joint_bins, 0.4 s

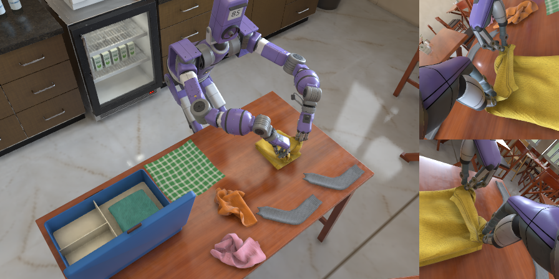R joints 118 26 -66 61 85 -68 -19, 698 -90 100, 1 0 -100, 65 76 1, 0, tips 14 42 124, 22 55 126, 4 58 124, -12 52 121. L joints 117 24 -68 64 83 -66 -14, 689 54 97, 1 -1 -100, -64 77 -1, 0, tips 15 -38 125, 21 -52 126, 4 -52 125, -13 -47 121. Torso joints 263. Base. Camera 1343 -1045 1486, -49 41 -77, 61 79 3

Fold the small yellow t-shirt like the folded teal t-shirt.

119 118 125 106 124 143 118 0 128 128 128 128 128 128 128 128 128 128 128 128 118 118 127 106 122 140 119 0 128 128 128 128 128 128 128 128 128 128 128 128 128 128 128 128
